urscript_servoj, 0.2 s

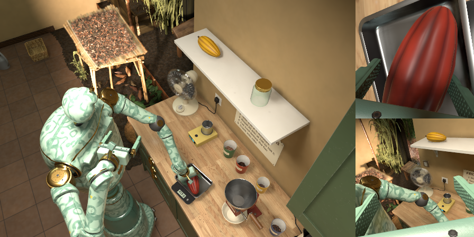R joints 87 46 -30 117 -72 73 -26, 285 -84 850, -1 98 -21, 100 1 3, 110. L joints 54 14 -111 49 -150 46 1, 505 189 62, 40 12 -91, -78 -47 -41, 96. Torso joints 678. Camera 685 -661 1787, -18 60 -78, 97 26 -3
servoj([1.5164, 0.8096, -0.5275, 2.0458, -1.2508, 1.2787, -0.4514]) # right
rq_move(0) # right
servoj([0.9374, 0.2442, -1.9452, 0.8506, -2.6209, 0.8065, 0.0229]) # left
rq_move(32) # left
set_torso([0.678])

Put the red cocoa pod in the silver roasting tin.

servoj([1.5175, 0.8087, -0.5281, 2.0467, -1.2516, 1.2778, -0.4494]) # right
servoj([0.9908, 0.3116, -1.9682, 1.0274, -2.6881, 0.8966, 0.0832]) # left
